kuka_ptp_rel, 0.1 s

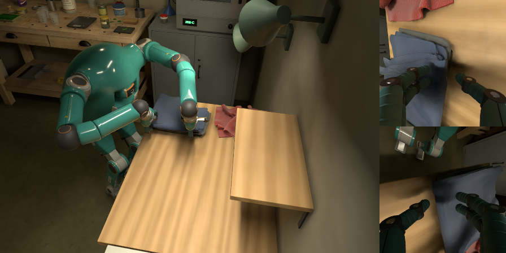R joints 100 73 -63 126 114 -64 -38, 370 -59 872, -22 52 -83, -27 78 56, 45, tips 0 -31 146, 12 30 147, -12 30 147. L joints 133 17 -103 47 -67 107 -8, 549 26 872, -20 44 -87, 43 -76 -49, 44, tips 0 31 146, 12 -30 147, -12 -30 147. Torso joints 357. Base. Camera 1090 -834 1783, -40 63 -66, 83 56 3

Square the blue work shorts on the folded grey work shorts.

R: PTP_REL {A1 0.71, A2 0.54, A3 0.45, A4 -0.73, A5 1.00, A6 -1.68, A7 -0.49}
R: GRIP(44.6)
L: PTP_REL {A1 0.45, A2 0.28, A3 0.69, A4 0.19, A5 0.27, A6 -0.64, A7 0.24}
L: GRIP(43.8)
